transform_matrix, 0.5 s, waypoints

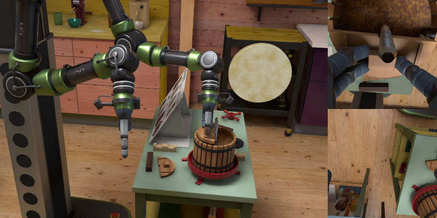R 338 -300 278, 0 0 -100, -26 97 1, 126, tips 0 -75 146, 12 74 147, -12 74 147. L 570 -19 190, 0 1 -100, 6 -100 -1, 29, tips 0 23 145, 12 -23 146, -12 -23 146. Base. Camera 606 -1233 856, -14 89 -44, 99 17 2
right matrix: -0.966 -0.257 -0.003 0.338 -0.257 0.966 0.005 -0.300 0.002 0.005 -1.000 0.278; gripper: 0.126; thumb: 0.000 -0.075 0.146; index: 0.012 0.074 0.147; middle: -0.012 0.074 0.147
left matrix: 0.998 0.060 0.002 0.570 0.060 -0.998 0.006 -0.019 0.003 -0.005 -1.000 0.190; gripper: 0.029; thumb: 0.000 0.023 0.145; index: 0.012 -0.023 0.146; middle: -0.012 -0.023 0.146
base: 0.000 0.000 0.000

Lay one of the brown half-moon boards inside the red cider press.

right matrix: -0.966 -0.257 -0.003 0.338 -0.257 0.966 0.004 -0.300 0.002 0.004 -1.000 0.278
left matrix: 0.998 0.060 0.004 0.570 0.060 -0.998 0.005 -0.019 0.005 -0.005 -1.000 0.167; gripper: 0.014; thumb: 0.000 0.018 0.143; index: 0.012 -0.019 0.146; middle: -0.012 -0.019 0.146
